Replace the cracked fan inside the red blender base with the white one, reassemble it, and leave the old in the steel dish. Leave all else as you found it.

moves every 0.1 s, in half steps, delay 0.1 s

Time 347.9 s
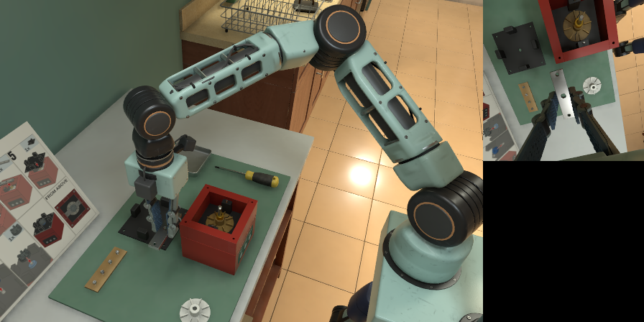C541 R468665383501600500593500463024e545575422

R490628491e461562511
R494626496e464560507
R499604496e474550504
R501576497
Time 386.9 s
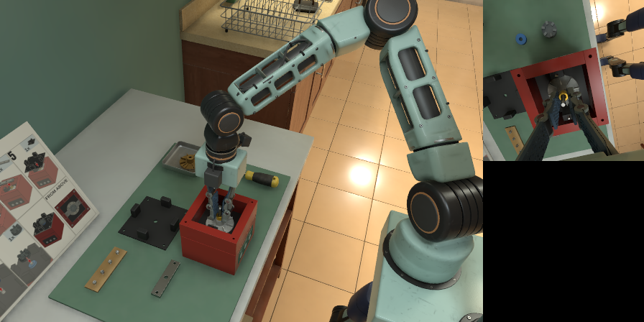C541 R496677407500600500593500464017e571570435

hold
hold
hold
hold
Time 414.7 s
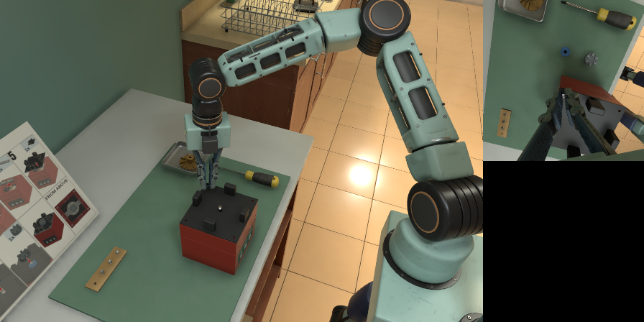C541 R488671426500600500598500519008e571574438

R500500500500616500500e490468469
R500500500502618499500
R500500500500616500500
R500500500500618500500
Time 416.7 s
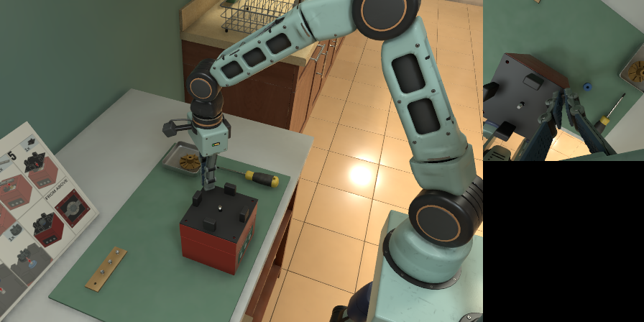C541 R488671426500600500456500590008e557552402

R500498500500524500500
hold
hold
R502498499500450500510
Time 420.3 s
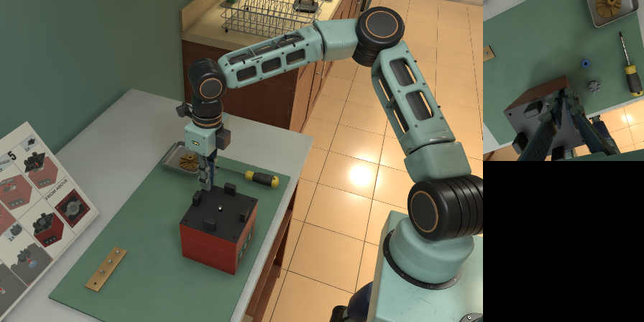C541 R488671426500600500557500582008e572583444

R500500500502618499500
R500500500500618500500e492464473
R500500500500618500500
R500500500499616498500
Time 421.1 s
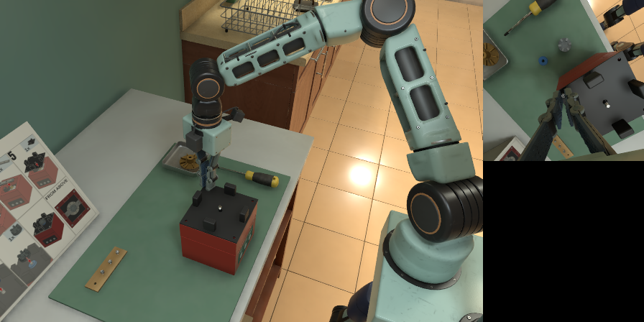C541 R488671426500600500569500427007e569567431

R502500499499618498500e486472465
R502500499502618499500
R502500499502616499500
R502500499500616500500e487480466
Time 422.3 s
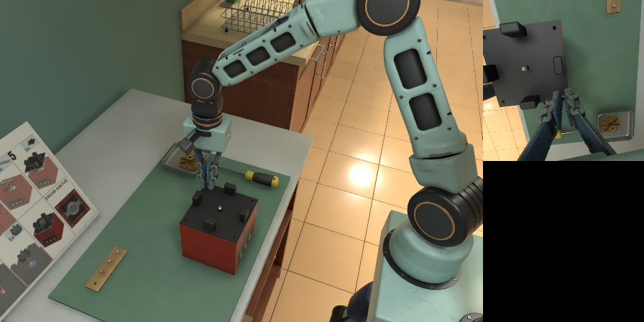C541 R488671426500600500406500534007e560554408

R500500500500616500500e489492472
R500502500500618500500
R500502500500608500500
R500500500502568499500
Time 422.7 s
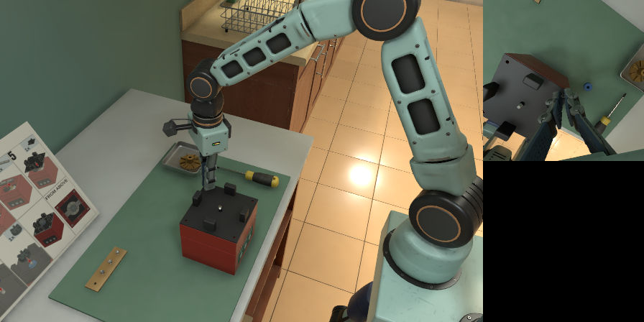C541 R488671426500600499457500590007e557552402

hold
hold
hold
R500500500500450500510e508504520
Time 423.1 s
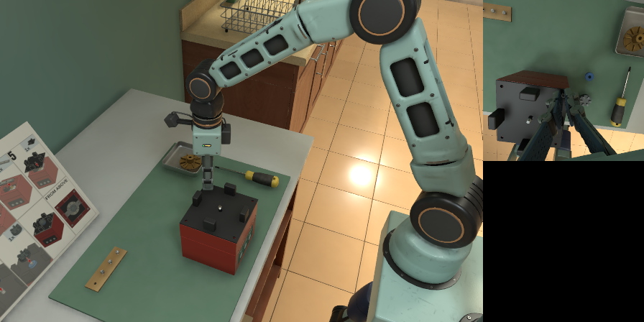C541 R488671426500600500496500600007e556551399

R500500500500402500509
R500500500500384500500
R499500498500382500500
R500500500500384500500e513510534
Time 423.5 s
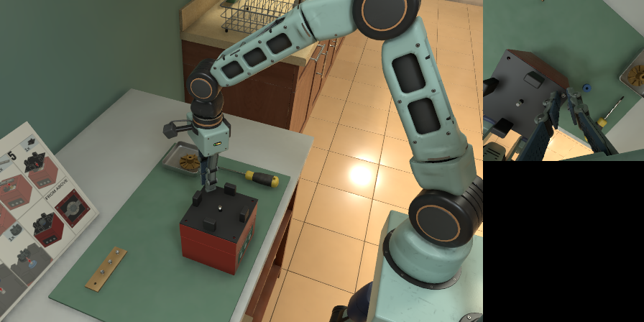C541 R488671426500600500441500581017e558552404

R501500502500382500500
R501500502500384500500
R499500498500384500500e513514534
R500500500500382500500
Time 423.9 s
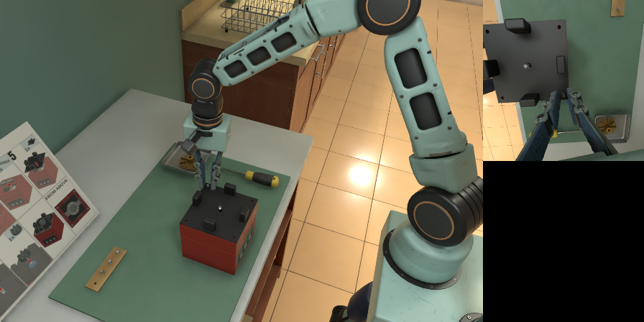C541 R488671426500600500400500506017e561554410

R501500502500382500500
R500500500500382500500e513518538
R499502498500384500500
R500502500500384500500
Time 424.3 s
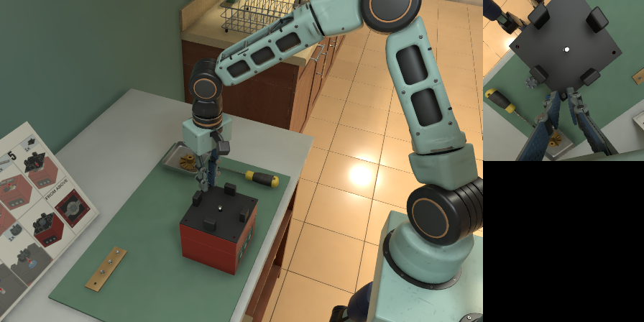C541 R488671426500600500433500425017e564557418

R500500500500382500500e513526540
R500500500500384500500
R500500500500384500500
R499500498500382500500e513532538
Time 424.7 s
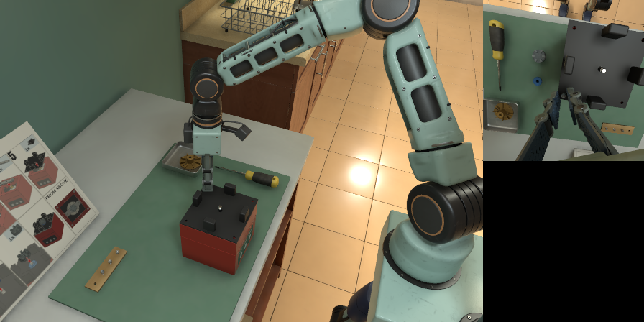C541 R488671426500600500515500401017e567562426

R500500500500384500500
R501502502500382500500e510536537
R500500500500382500500
R500500500500384500500e508536531
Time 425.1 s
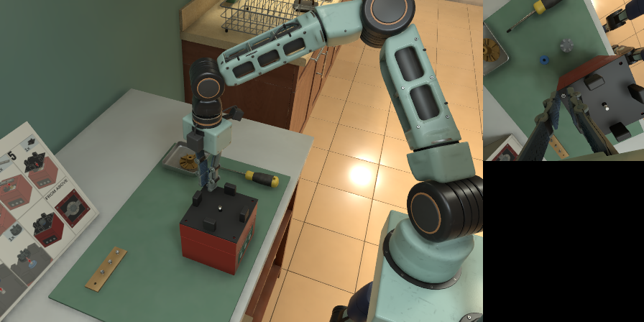C541 R488671426500600500587500450017e569570434

R500500500501382502500
R500502500501384502500e507538529
R499500498500382500500
R500502500500384500500
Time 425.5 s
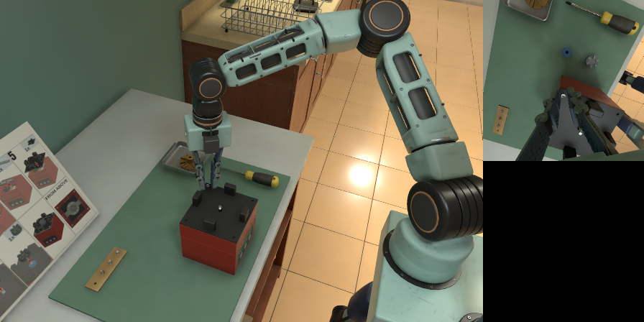C541 R488671426500600500593500536017e571578441

R500502500500384500500e502538523
R500500500500382500500
R500500500500398500484e500532517
R500500500500482500500
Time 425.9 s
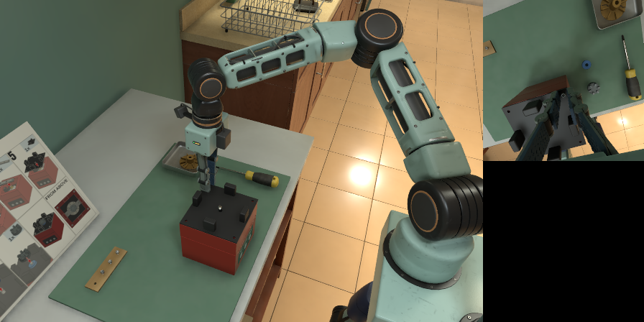C541 R488671426500600499531500595017e572586446

R500502500500572500500e500480489
R500500500502610499500
R500500500502618499500e496464478
R500500500500618500500
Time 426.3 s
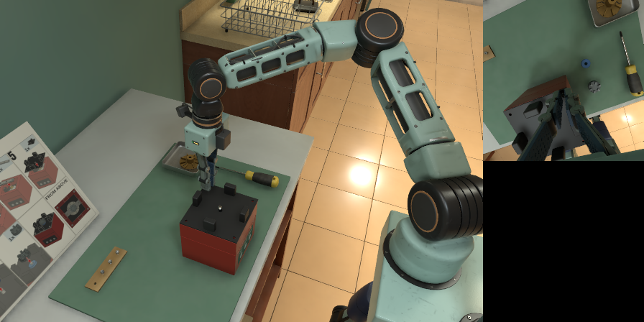C541 R488671426500600500556500583008e572583444

R500500500500616500500
R500500500500616500500e494464472
R500500500500618500500
R500500500500618500500e491466471
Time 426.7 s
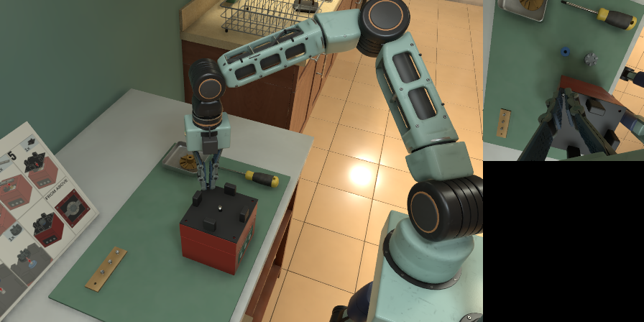C541 R488671426500600500600500508007e571575439

R500500500499618498500
R500500500499618498500
R500500500500618500500e488468464
R502500499502616499500
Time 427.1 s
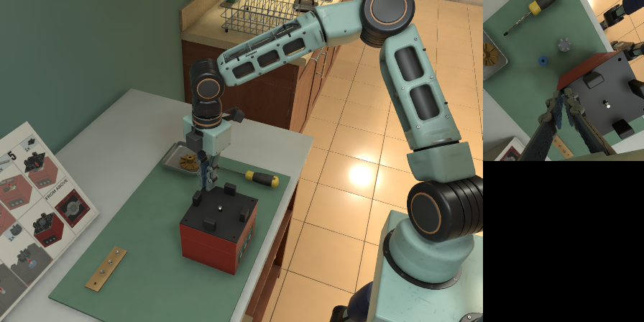C541 R488671426500600499569500427007e569567432

R502500499499616498500
R502500499499616498500e487476466
R502500499500618500500
R502500499500618500500
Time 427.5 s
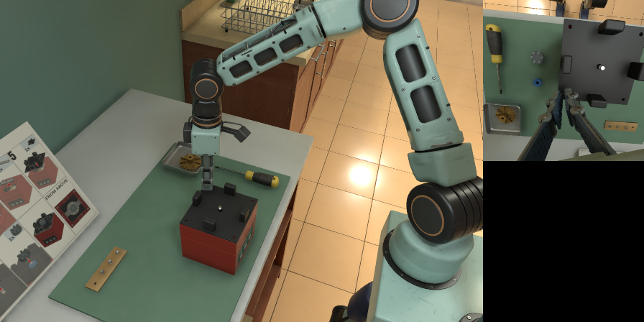C541 R488671426500600500487500401007e566561424

R502500499499618498500e484482465
R502500499499618498500
R502500499499616498500
R502500499500616500500e485486467
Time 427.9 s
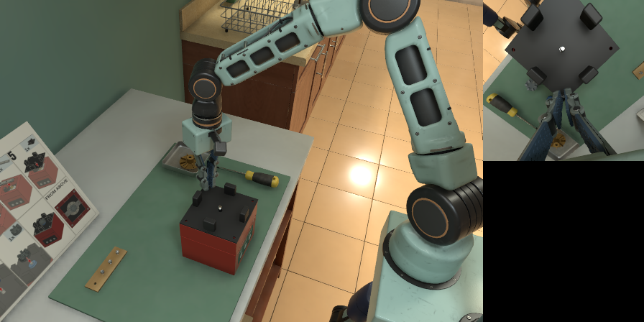C541 R488671426500600500415500448007e563557416

R501500497500616500500
R501500497499618498500
R499500498499618498500e485492472
R499500498499616498500
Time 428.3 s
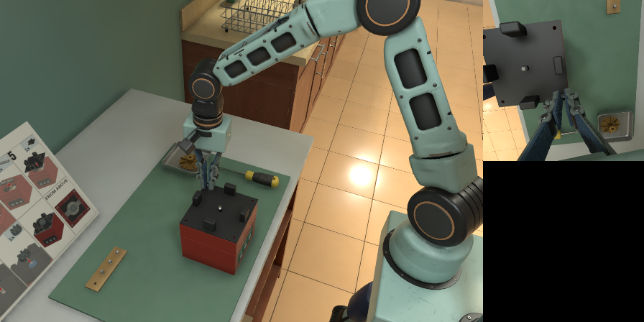C541 R488671426499600500403499523007e560553408

R500500500500616500500
R500500500502616499500
R500500500502608499500e489496477
R500500500500566500500
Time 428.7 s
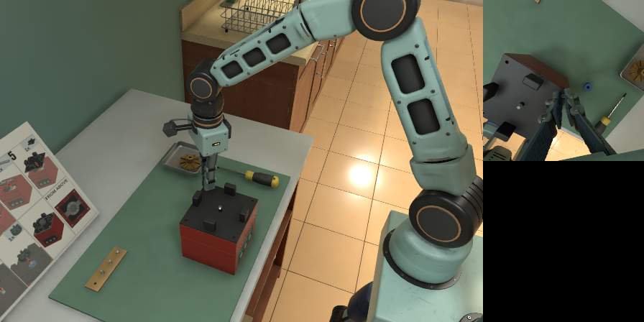C541 R488671426500600500467500594007e557552402

R500500500500524500500
R500500500500504500500
hold
R500500500500492500510
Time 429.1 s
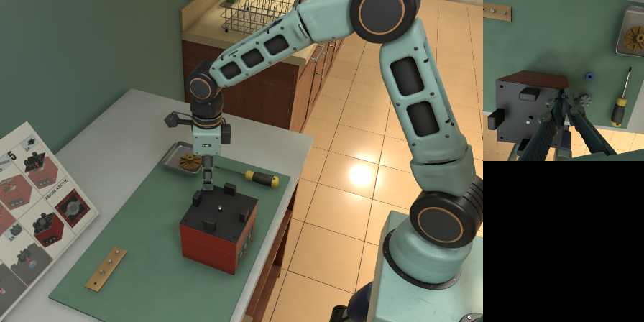C541 R488671426500600500496500600007e556552400

R500500500500450500509
R500500500500406500500
R501500502500388500500
R500500500500382500500e515506533
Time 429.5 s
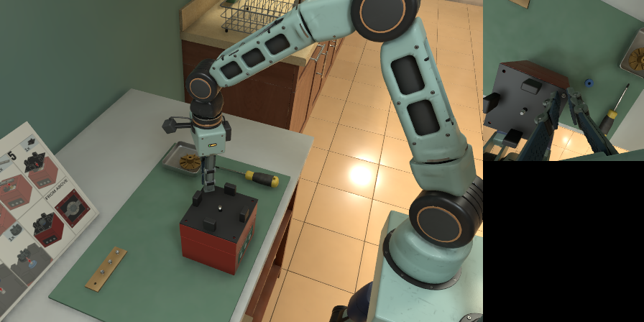C541 R488671426500600500461500592017e557552402

R500500500500382500500
R500500500500382500500
R500500500500382500500e515512533
R500500500500384500500
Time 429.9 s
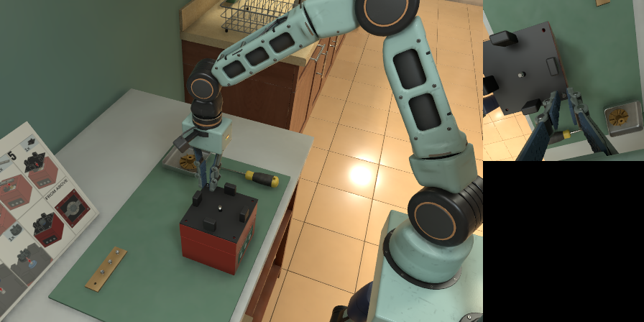C541 R488671426500600500404500527017e560554409

R500500500500382500500
R500500500500382500500e516516537
R500500500500384500500
R501500502500384500500
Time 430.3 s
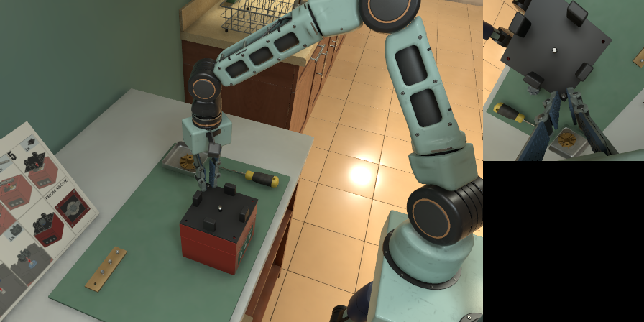C541 R488671426500600500418500443017e563557416

R499500498500384500500e515524537
R499500498500382500500
R501500502500384500500
R500500500500384500500e511530539
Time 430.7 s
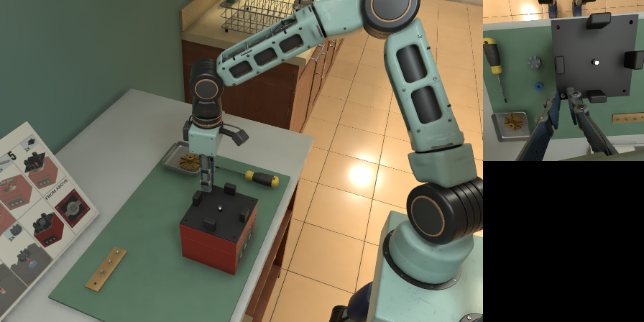C541 R488671426500600500483500402017e567561424

R500502500500382500500
R500502500500384500500
R500500500500384500500e509534535
R499500498500382500500
